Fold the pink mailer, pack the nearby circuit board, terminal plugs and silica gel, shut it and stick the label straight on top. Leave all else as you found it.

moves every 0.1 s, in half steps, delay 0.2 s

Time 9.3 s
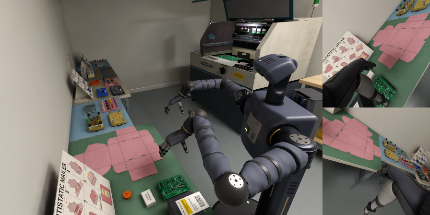C527 R520659533500600500400500502096t515488623i521606624m504606625r487607622l472604602e616621568 L511647414500600500600500499096t515512623i521394624m504394625r487393622l472396602e547615334

hold
R500496500 L500496500
R500486500e500488500 L500486500e500488500
R500474500e500472500 L500474500e500474500
R500462500e500462500 L502464499e500462500
R502454499e500460500 L502456499e500456500
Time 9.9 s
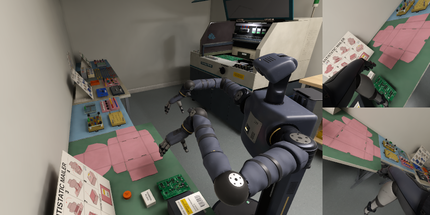C527 R519655533500600500400500501096t515488623i521606624m504606625r487607622l472604602e615618568 L511643414500600500600500499096t515512623i521394624m504394625r487393622l472396602e547612334

R502448499e498462501 L500448500e498454501
R500456500e498464501 L500456500e500460500
R499466498e498466501 L500464500e500466500
R500470500e500470500 L500470500e497470499
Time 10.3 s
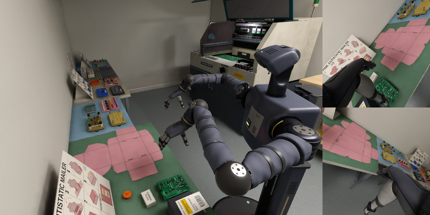C527 R520645533500600500400500502096t515488623i521606624m504606625r487607622l472604602e615609568 L511633414500600500600500499096t515512623i521394624m504394625r487393622l472396602e547602335

R500468500e500468500 L500468500e500468500
R500468500e500464500 L500468500e500466500
R500462500e500462500 L500464500e500464500
R500462500e500462500 L500464500e500464500
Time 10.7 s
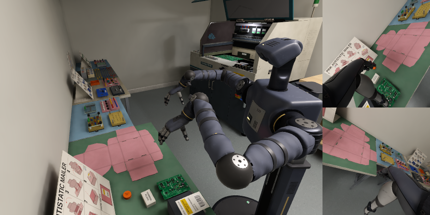C527 R519638533500600500400500501096t515488623i521606624m504606625r487607622l472604602e615602568 L511626414500600500600500499096t515512623i521394624m504394625r487393622l472396602e547595335

R500462500e500464500 L500462500e500464500
R500466500e500466500 L500466500e500466500
R500466500e500466500 L500466500e500466500
R500466500e500466500 L502466499e500466500
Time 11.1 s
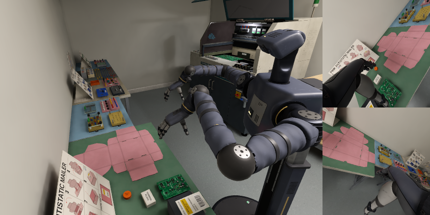C527 R519630533500600500400500502096t515488623i521606624m504606625r487607622l472604602e615594568 L511618414500600500600500499096t515512623i521394624m504394625r487393622l472396602e547587335

R501466497e500466500 L502464499e500466500
R501468497e500466500 L499466498e500466500
R500468500e500464500 L499468498e500466500
R500472500e502462499 L500474500e501468497
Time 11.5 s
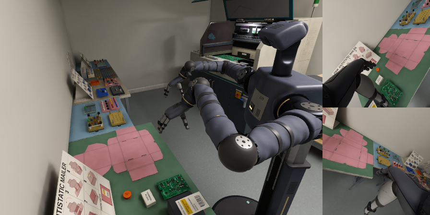C527 R520623533500600500400500502096t515488623i521606624m504606625r487607622l472604602e615586568 L511610414500600500600500499096t515512623i521394624m504394625r487393622l472396602e547580335

R500484500e502470499 L500484500e499478498
L500496500
hold
hold
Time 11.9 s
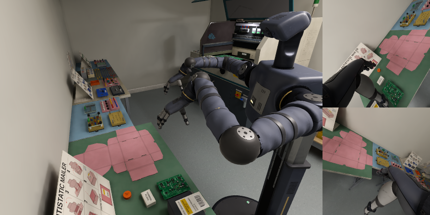C527 R520619533500600500400500502096t515488623i521606624m504606625r487607622l472604602e616580568 L511607413500600500600500499096t515512623i521394624m504394625r487393622l472396602e547575334

hold
hold
B500500498
B500500492
B499500484
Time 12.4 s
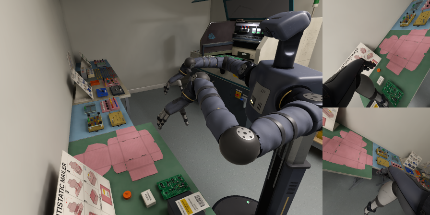C527 R519619533500600500400500502096t515488623i521606624m504606625r487607622l472604602e616581568 L511607414500600500600500499096t515512623i521394624m504394625r487393622l472396602e547575334

B499500474
R503500503 L503498503 B499500466
B499500458
B499500452
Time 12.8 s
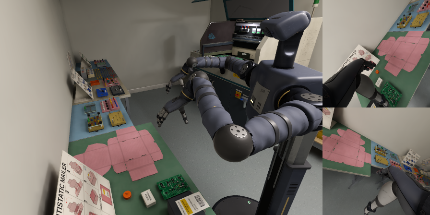C527 R526619539500600500400500507096t515488623i521606624m504606625r487607622l472604602e626580570 L510607421500600500600500493096t515512623i521394624m504394625r487393622l472396602e541575341

L501500502 B499500445
R503498501 B498500439
B498500433
L503498501 B498500429
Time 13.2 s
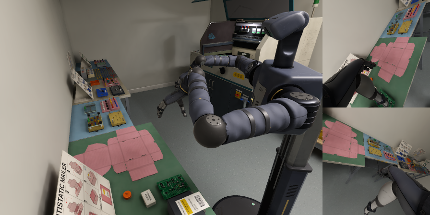C527 R545619555500600500403500523096t515488623i521606624m504606625r487607622l472604602e650580570 L511607441500600500597500477096t515512623i521394624m504394625r487393622l472396602e528575359

B498500425
B497500422
B497500420
R502500499 B498500418
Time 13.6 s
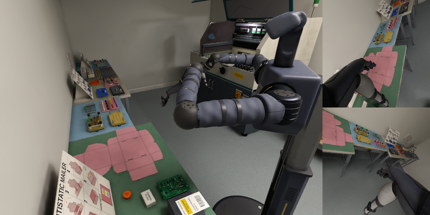C527 R576619573500600500410500544096t515488623i521606624m504606625r487607622l472604602e683579563 L518607469500600500590500456096t515512623i521394624m504394625r487393622l472396602e516575385

B498500418
B498500419
B497500421
B497500423
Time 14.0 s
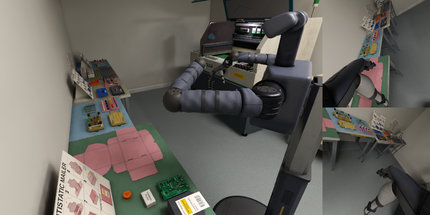C527 R615619584500600500424500564096t515488623i521606624m504606625r487607622l472604602e716579548 L533607497500600500576500436096t515512623i521394624m504394625r487393622l472396602e510575417

B498500426
B498500430
B498500435
B498500442
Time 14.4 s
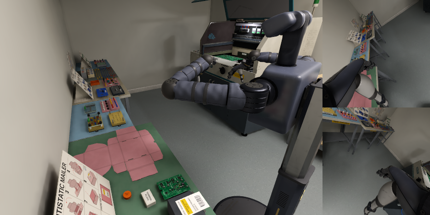C527 R652619585500600500441500580096t515488623i521606624m504606625r487607622l472604602e741579527 L552607520500600500560500420096t515512623i521394624m504394625r487393622l472396602e511575446

R497498499 B499500448
B499500455
L497500499 B499500462
R498500501 B499500471
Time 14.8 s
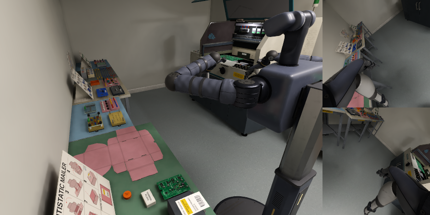C527 R680619580500600500455500589096t515488623i521606624m504606625r487607622l472604602e756579509 L570607533500600500545500411096t515512623i521394624m504394625r487393622l472396602e516575467

L497500499 B499500479
B499500487
R496500499 L495500497 B500500495
B505500500
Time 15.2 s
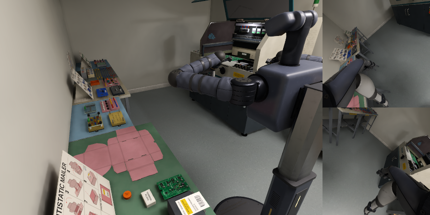C527 R691619577500600500462500593096t515488623i521606624m504606625r487607622l472604602e761580502 L578607538500600500538500407096t515512623i521394624m504394625r487393622l472396602e519575474

L498500501 B513500501
B522500501
B530500501
B538500501
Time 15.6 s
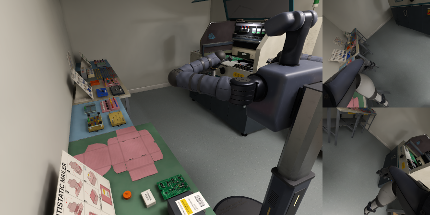C527 R691618578500600500463500593096t515488623i521606624m504606625r487607622l472604602e760580505 L578606541500600500537501407096t515512623i521394624m504394625r487393622l472396602e518575480

B546500501
B552500501
B557500501
B561500500
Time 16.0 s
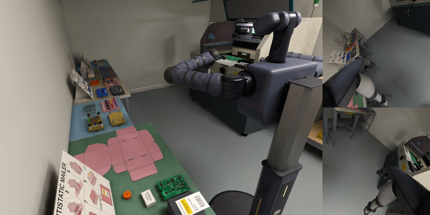C527 R685619596500600500463500593096t515488623i521606624m504606625r487607622l472604602e753580524 L571607558500600500537500407096t515512623i521394624m504394625r487393622l472396602e510575498

R499500503 B565500500
B568500500
B569500500
B569500500
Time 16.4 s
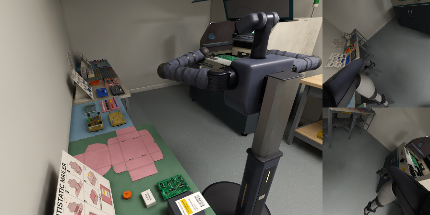C527 R674619622500600500463500593096t515488623i521606624m504606625r487607622l472604602e742581550 L561607584500600500537500407096t515512623i521394624m504394625r487393622l472396602e500575524

B569500501
B567500501
B564500500
B559500500
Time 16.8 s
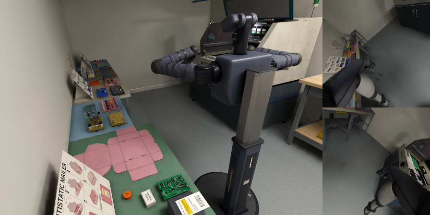C527 R663619650500600500463500593096t515488623i521606624m504606625r487607622l472604602e731581578 L549607612500600500537500407096t515512623i521394624m504394625r487393622l472396602e489575552

B554500500
B549500500
B542500500
B535500500
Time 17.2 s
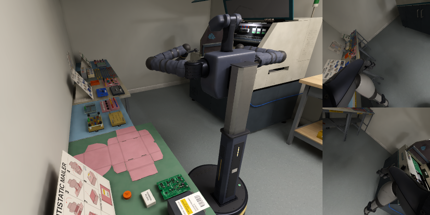C527 R653619674500600500463500593096t515488623i521606624m504606625r487607622l472604602e722581601 L540607636500600500537500407096t515512623i521394624m504394625r487393622l472396602e480575575

B527500500
B518500500
B509500500
B502500501
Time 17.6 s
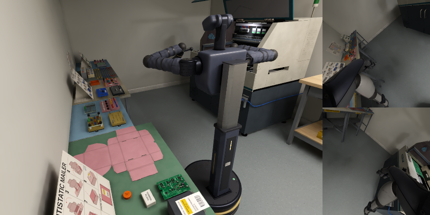C527 R648619688500600500463500593096t515488623i521606624m504606625r487607622l472604602e717581613 L534607650500600500537500407096t515512623i521394624m504394625r487393622l472396602e475575586

B499500506
B499500513
B499500521
R495502504 B499500527
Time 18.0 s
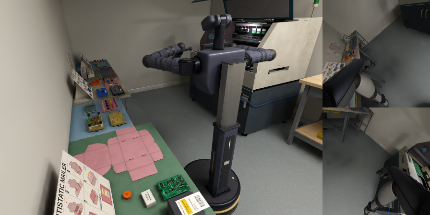C527 R646619688500600500462500592096t515488623i521606624m504606625r487607622l472604602e716581615 L533607649500600500538500408096t515512623i521394624m504394625r487393622l472396602e474575584

B498500534
L497500497 B498500540
B497500546
R499498498 B497500551
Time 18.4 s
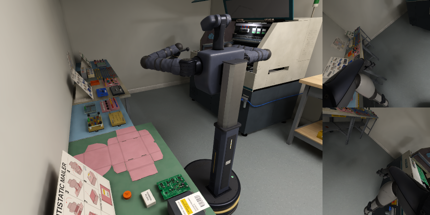C527 R632619692500600500454500589096t515488623i521606624m504606625r487607622l472604602e708581626 L523607643500600500546500411096t515512623i521394624m504394625r487393622l472396602e470575571

B497500557
B497500562
R497500499 B496500567
B496500570
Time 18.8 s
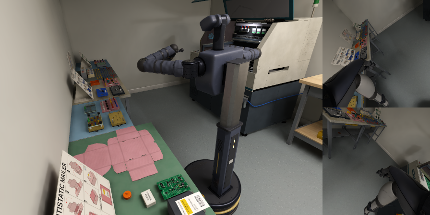C527 R607619694500600500440500580096t515488623i521606624m504606625r487607622l472604602e692581643 L508607628500600500560500420096t515512623i521394624m504394625r487393622l472396602e467575547

L501498496 B496500574
R499498498 B495500577
B495500580
B495500582
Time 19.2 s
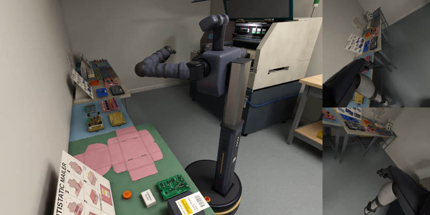C527 R574619691500600500424500565096t515488623i521606624m504606625r487607622l472604602e667582659 L492607604500600500576500435096t515512623i521394624m504394625r487393622l472396602e470575516

B496500583
L499500498 B496500584
B495500584
B495500584
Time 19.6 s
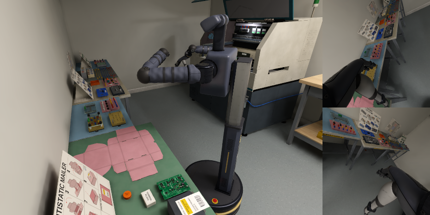C527 R538619678500600500410500544096t515488623i521606624m504606625r487607622l472604602e635582671 L480607574500600500590500456096t515512623i521394624m504394625r487393622l472396602e481575483

B495500583
B495500581
B495500579
B496500576
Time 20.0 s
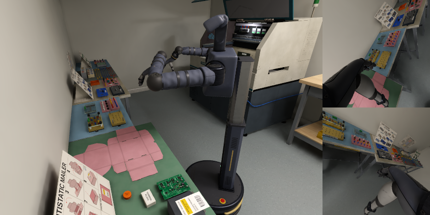C527 R505619657500600500402500520096t515488623i521606624m504606625r487607622l472604602e602582674 L476607541500600500598500480096t515512623i521394624m504394625r487393622l472396602e500575453

B496500573
B496500569
B496500565
B496500560
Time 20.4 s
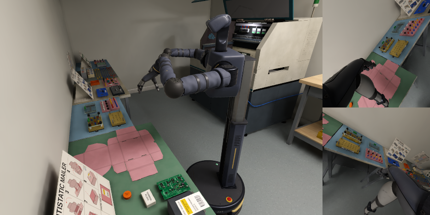C527 R482619631500600500400500497096t515488623i521606624m504606625r487607622l472604602e572582670 L479607511500600500600500503096t515512623i521394624m504394625r487393622l472396602e522575432

L501498502 B497500555
R501500502 B497500549
L499500503 B497500543
R501500502 B498500537
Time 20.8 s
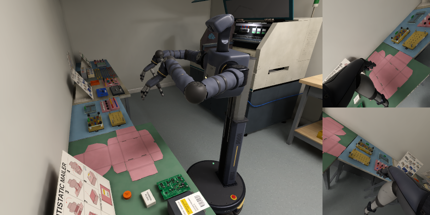C527 R468619607500600500402500479096t515488623i521606624m504606625r487607622l472604602e551582663 L487607489500600500598500521096t515512623i521394624m504394625r487393622l472396602e542575419

B498500531
R501500502 B498500524
L501500502 B499500517
R501500504 B500500510
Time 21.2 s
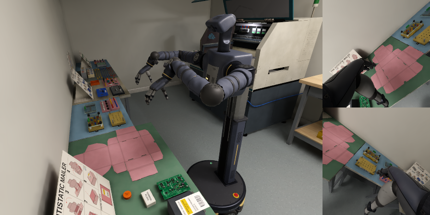C527 R462619592500600500405500469096t515488623i521606624m504606625r487607622l472604602e540581657 L493607477500600500595500531096t515512623i521394624m504394625r487393622l472396602e554575414

L499500503
hold
hold
hold
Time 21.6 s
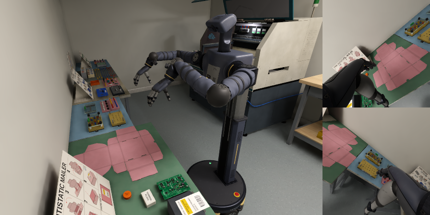C527 R460619589500600500406500466096t515488623i521606624m504606625r487607622l472604602e538581656 L495607474500600500594500534096t515512623i521394624m504394625r487393622l472396602e556575413

hold
hold
hold
L498500501
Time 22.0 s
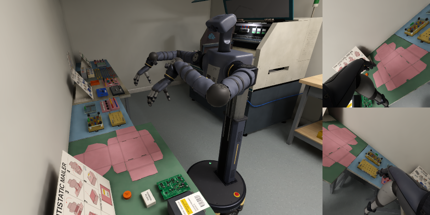C527 R461619589500600500406500466096t515488623i521606624m504606625r487607622l472604602e538581656 L495607474500600500594500534096t515512623i521394624m504394625r487393622l472396602e556575413

L487498500503502501500
L468496498505502503500e494518506
L449496491506502506500e490536509
L431500487507504508500e489544512
L416506474509504508500e488550516
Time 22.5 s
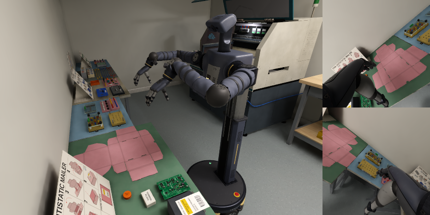C527 R461619589500600500406500466096t515488623i521606624m504606625r487607622l472604602e538581656 L490606474498600502595501533096t515512623i521394624m504394625r487393622l472396602e555579414

L407514460509502510500e490560520
L404530443507500510500e493572523
L409550426504496507500e496576527
L419574411501494504500e499578530
